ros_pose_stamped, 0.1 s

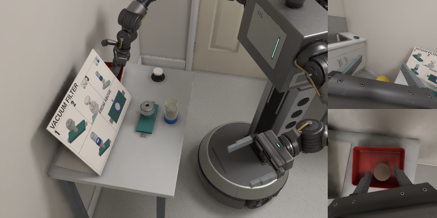R 673 -344 38, 36 -5 -93, -14 -99 0, 63. L 486 475 364, 98 2 -18, 1 -100 -7, 110. Base. Camera 846 814 1133, -22 -60 -77, -94 33 2
right_pose: {position: {x: 0.6733, y: -0.3438, z: 0.0383}, orientation: {x: 0.980, y: -0.071, z: 0.184, w: 0.013}}
right_gripper: {position: 0.0625}
left_pose: {position: {x: 0.4862, y: 0.4750, z: 0.3639}, orientation: {x: -0.769, y: 0.020, z: -0.638, w: 0.032}}
left_gripper: {position: 0.1100}
base: {forward: 0.0000, left: 0.0000, turn_left: 0.000}

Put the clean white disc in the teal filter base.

right_pose: {position: {x: 0.6735, y: -0.3438, z: 0.0482}, orientation: {x: 0.980, y: -0.071, z: 0.184, w: 0.013}}
left_pose: {position: {x: 0.4861, y: 0.4752, z: 0.3638}, orientation: {x: -0.769, y: 0.021, z: -0.638, w: 0.032}}
